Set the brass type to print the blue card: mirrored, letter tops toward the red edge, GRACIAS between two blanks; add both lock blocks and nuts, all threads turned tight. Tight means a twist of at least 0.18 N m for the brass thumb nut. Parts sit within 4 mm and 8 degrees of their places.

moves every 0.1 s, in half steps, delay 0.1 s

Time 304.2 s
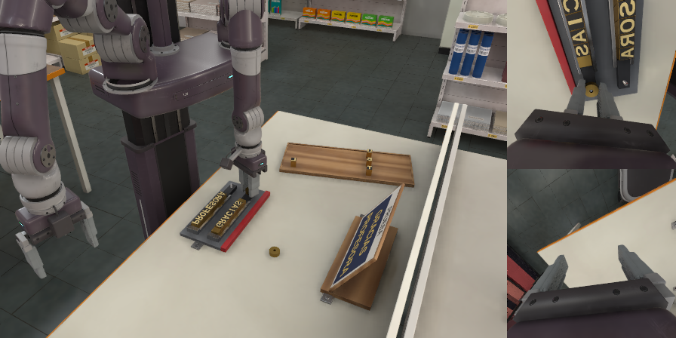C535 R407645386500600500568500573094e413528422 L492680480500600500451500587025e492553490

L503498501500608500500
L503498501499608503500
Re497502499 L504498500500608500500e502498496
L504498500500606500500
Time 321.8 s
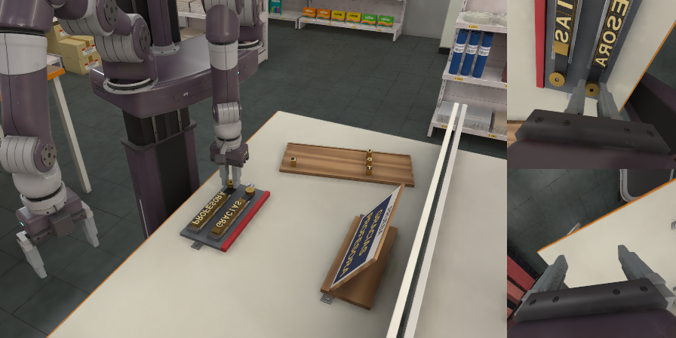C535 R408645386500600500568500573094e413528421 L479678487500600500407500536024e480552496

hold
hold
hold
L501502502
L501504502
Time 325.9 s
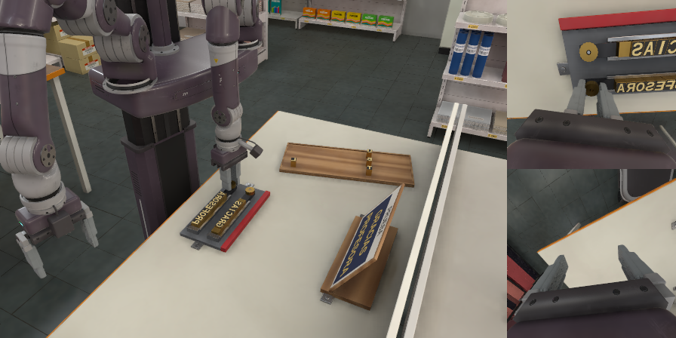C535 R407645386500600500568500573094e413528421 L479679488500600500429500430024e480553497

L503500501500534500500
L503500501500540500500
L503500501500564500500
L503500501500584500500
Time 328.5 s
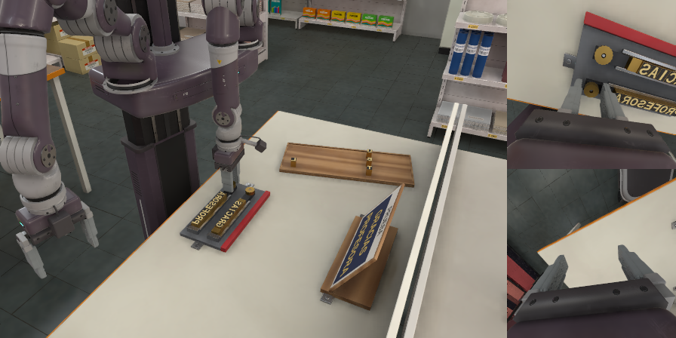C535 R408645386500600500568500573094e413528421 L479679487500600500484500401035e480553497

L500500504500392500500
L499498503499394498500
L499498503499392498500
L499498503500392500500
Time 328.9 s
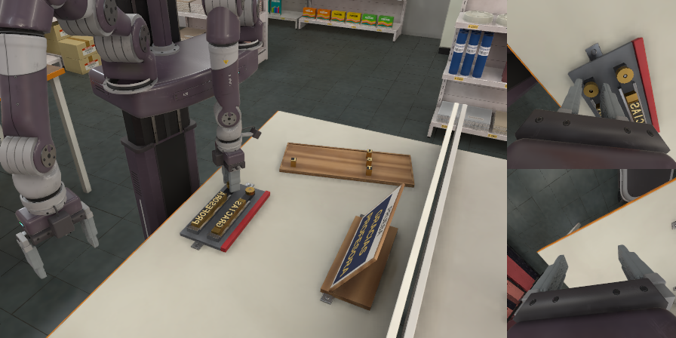C535 R408645386500600500568500573094e413528421 L479679487500600500562500421035e480553497

L499498503500392500500
L500500504500394500500
L500500504500394500500
L500500504499392498500
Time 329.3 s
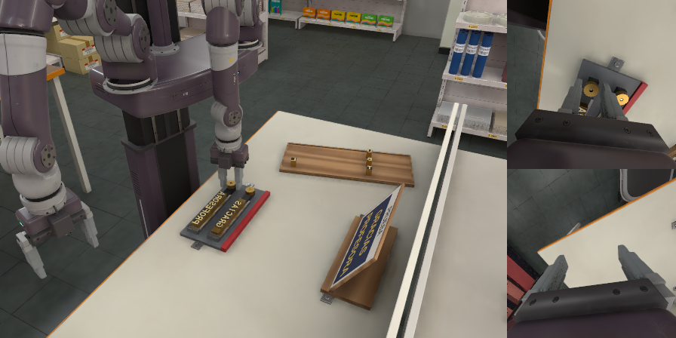C535 R408645386500600500568500573094e413528421 L479679487500600500600500502035e480553496

L499498503499392498500
L499498503498394501500
L499498503498394501500
L501500502500392500500
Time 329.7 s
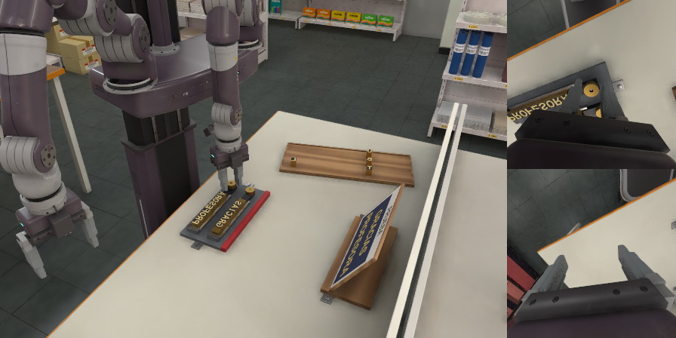C535 R408645386500600500568500573094e413528421 L479679488500600500574500567035e480553497

Re497502499 L502500503500392500500e499502503
L500498504499392498500
L499498503499392498500e498498501
L499500503500394500500
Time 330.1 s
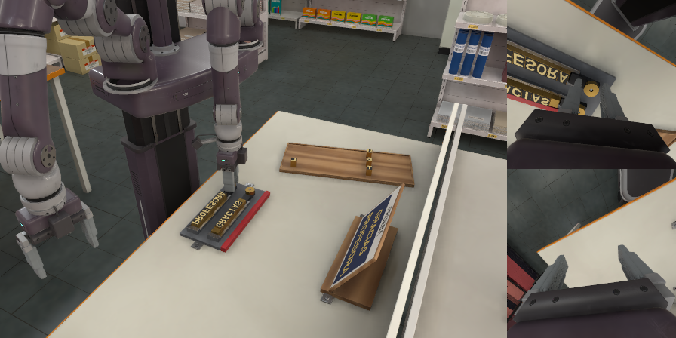C535 R408645386500600500568500573094e413528422 L479679488500600500501500600035e480553496

L500498500500392500500
L499498503500392500500
L500500504499394498500
L499500503499400498500
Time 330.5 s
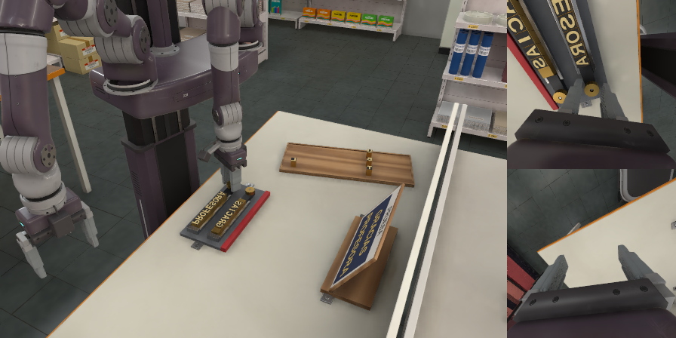C535 R408645386500600500568500573094e413528422 L479679487500600500421500561035e480553497

L499498503500438500500
L499498503500480500500
hold
hold
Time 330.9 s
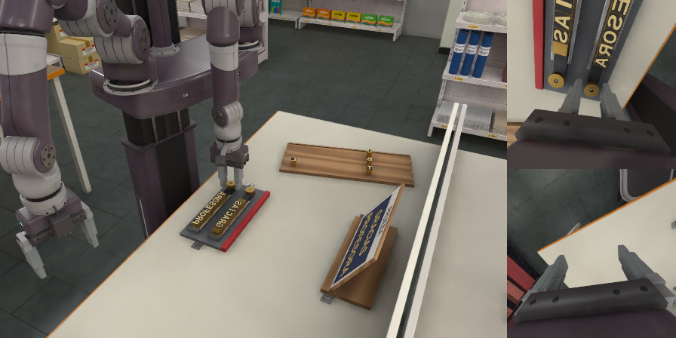C535 R408645386500600500568500573094e413528422 L479679488500600500407500536035e480553496

L499500503500510500482
L499500503500522500500
L500498504500556500500
L500498504498590501500
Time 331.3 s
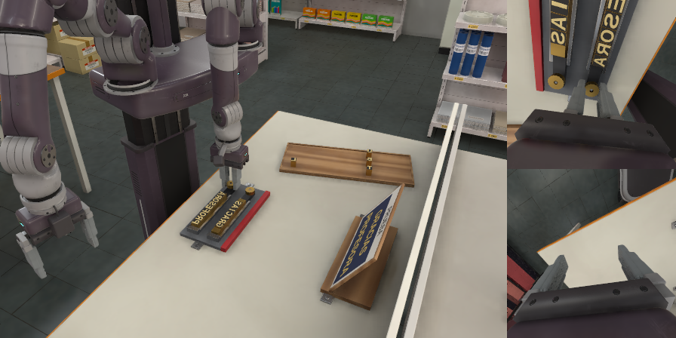C535 R408645386500600500568500573094e413528422 L479680488501600500412500548025e480553496

L500498504501604502500
L500498504501608502500
L500498504501608502500
L500498504501606502500
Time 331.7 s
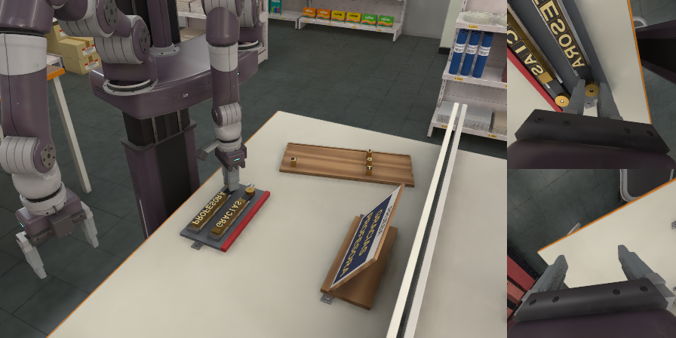C535 R408645386500600500568500573094e413528422 L479680487501600500482500598025e480553496

L500498504501606502500
L500498504501602502500
Re497502499 L500498504501576502500e501500494
Re497502499 L500498504503548501500e504502510
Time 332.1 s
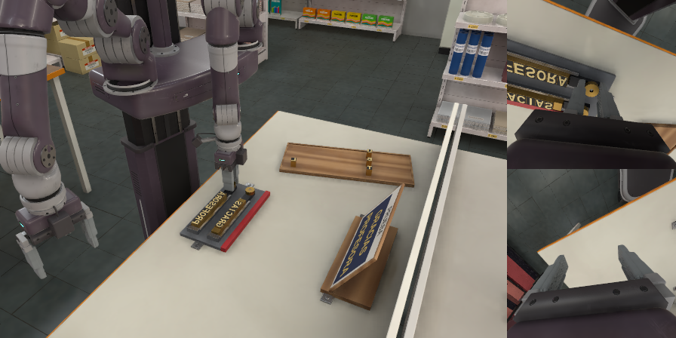C535 R408645386500600500568500573094e413528422 L479680487500600499547501588025e480553495

L500498504503536501500
L502498503502534499500
L502498503500534500500
L502498503500540500500
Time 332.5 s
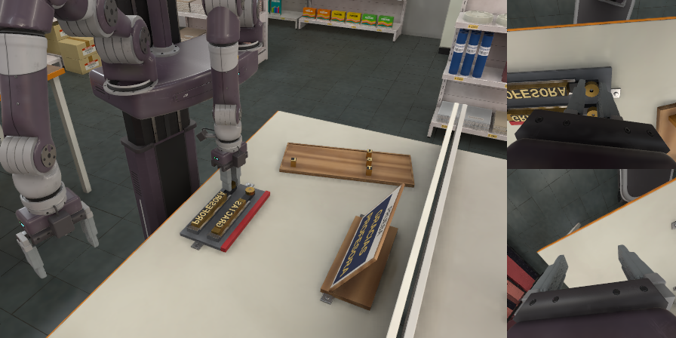C535 R407645386500600500568500573094e413528422 L479680487500600499573500568025e481553497

L502498503502564499500
L502498503502592499500
L502498503500604500500
L502498503500606500500
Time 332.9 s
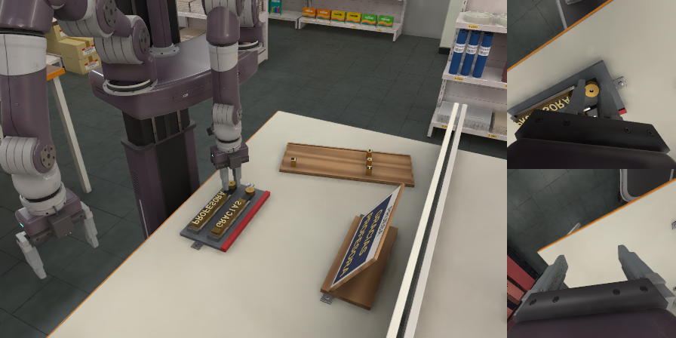C535 R408645386500600500568500573094e413528422 L479680487500600499598500522025e480553497

L502498503502606499500
L502498503502600499500
L502498503502576499500
L502498503502550499500
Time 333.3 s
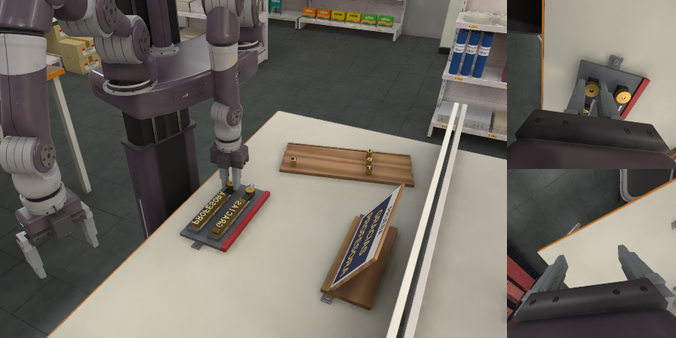C535 R408645386500600500568500573094e413528422 L479680487500600499586500448025e480553497

L502498503502538499500
L502498503502534499500
L502498503502534499500
L502498503502538499500
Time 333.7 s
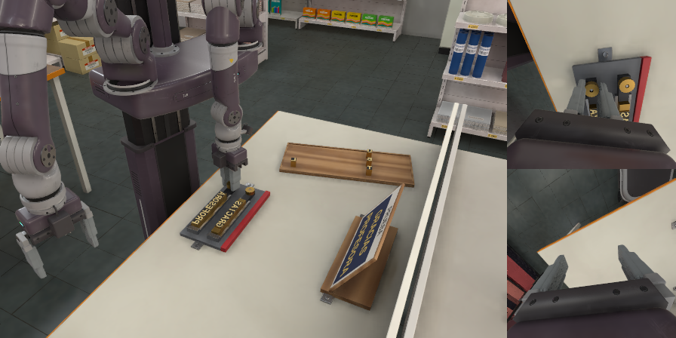C535 R407645386500600500568500573094e413528422 L479680487500600499566499425025e480553498

L502498503502564499500
L502498503503592501500
L504498502503604501500
L504498502502606499500
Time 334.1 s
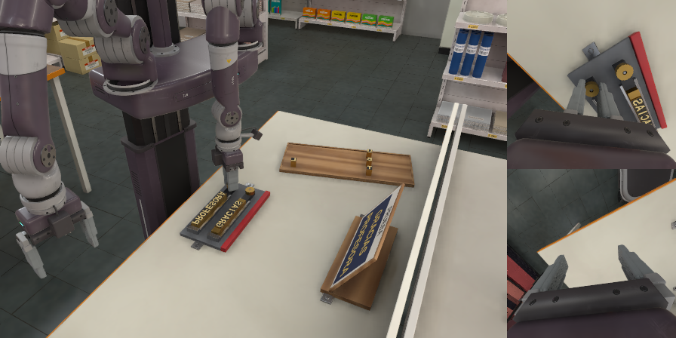C535 R407645386500600500568500573094e413528422 L479680487500600499516499401025e480553498

L504498502502606499500
L504496502502606499500
L504496502502604499500
L504496502502604499500
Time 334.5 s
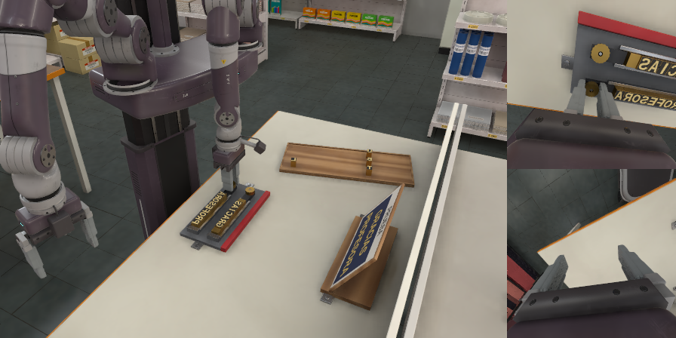C535 R407645386500600500568500573094e413528422 L479680488500600499432499427025e481553498

L504496502502606499500
L504496502502600499500
L503496501502562499500
hold
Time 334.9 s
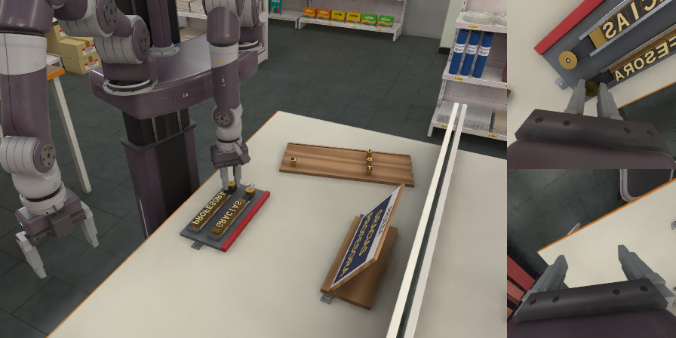C535 R407645386500600500568500573094e413528422 L479680488500600500401500485025e481553497

hold
L501500502500500500500
hold
hold
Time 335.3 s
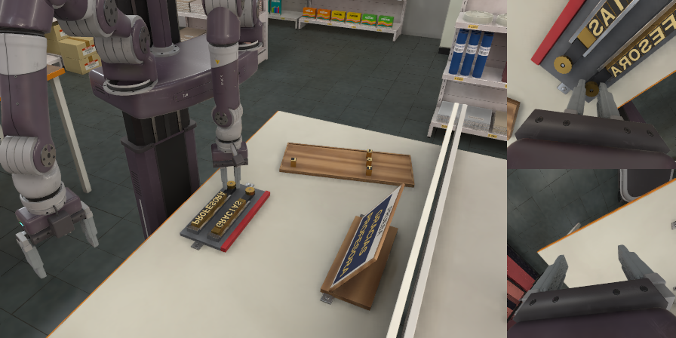C535 R408645386500600500568500573094e413528422 L479680488500600500401500487025e481553497

hold
L501498502499450498510
L504496502499406498500
L504496502499392498500
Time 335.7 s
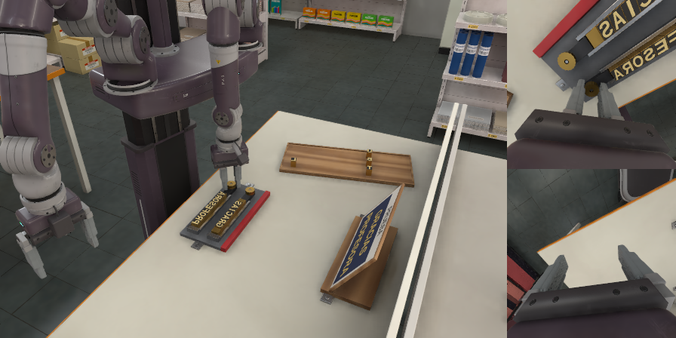C535 R408645386500600500568500573094e413528422 L479680488500600500411500454035e481553497

L499498503500390500500
L499500503500392500500
L500500504502392499500
L500498504499392498500
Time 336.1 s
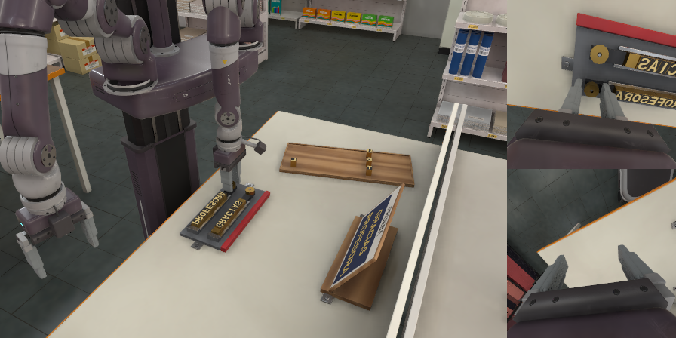C535 R408645386500600500568500573094e413528422 L479679488500600500485500401035e481553497

L499498503499394498500
L499498503500394500500
L500500504500392500500
L499500503500392500500
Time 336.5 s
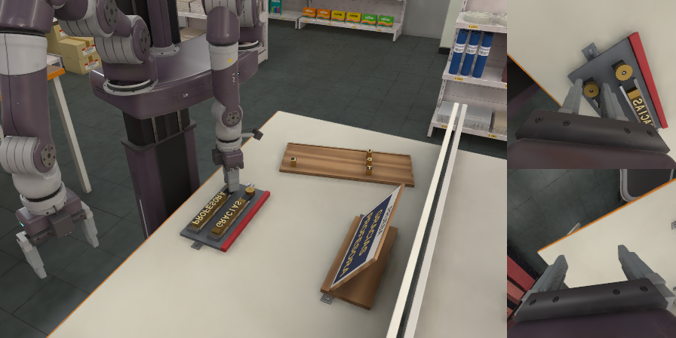C535 R408645386500600500568500573094e413528422 L479679488500600500553500415035e480553497

L499498503500392500500
L500498504499394498500
L500500504499392498500
L499500503500394500500
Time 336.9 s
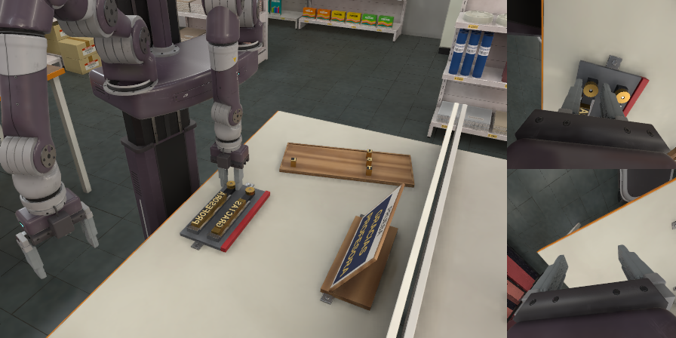C535 R408645386500600500568500573094e413528422 L479679488501600500598499482035e480553498

L499498503500394500500
L501498502497394499500
L499500503498392501500
Re497502499 L500500504500392500500e498498485
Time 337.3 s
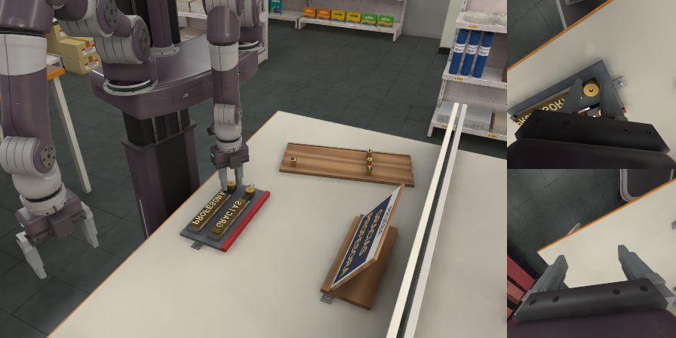C535 R408645386500600500568500573094e413528422 L479680488500600500574500567035e481553498

L499498503500392500500
L500498500500392500500
L499498503499392498500
L500498504499394498500
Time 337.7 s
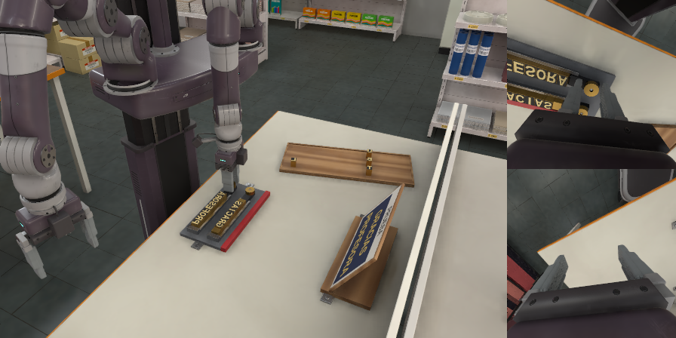C535 R408645386500600500568500573094e413528422 L479679488500600500511500599035e480553496

L499500503500392500500
L498500501500392500500
L499498503500392500500
L501498502499394498500
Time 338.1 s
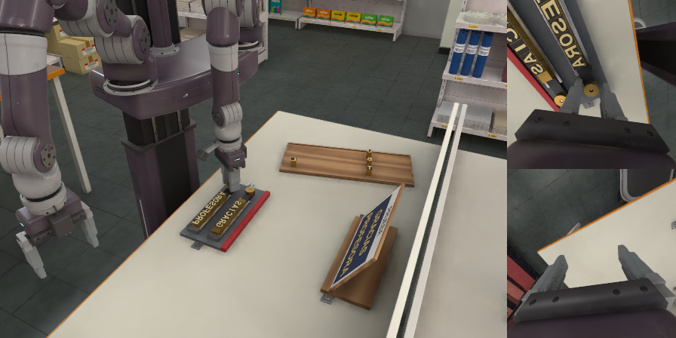C535 R408645386500600500568500573094e413528422 L479679488500600501434500575035e480553496

L501498502499402498500
L499500503500438500500
hold
hold
